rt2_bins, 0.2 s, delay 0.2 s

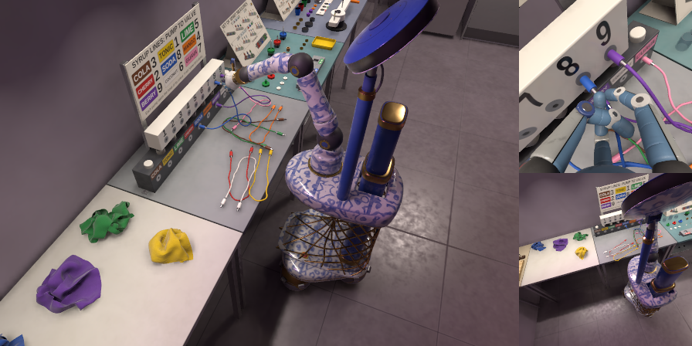R 663 -209 1041, 68 -39 -62, -73 -33 -60, 13, tips 0 28 100, 6 3 144, 0 -9 139. Base. Camera -143 1226 2169, 27 -62 -74, -92 -39 -1

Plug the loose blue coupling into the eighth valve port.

0 128 128 128 128 128 128 212 128 128 128 128 128 128 124 130 129 128 128 128
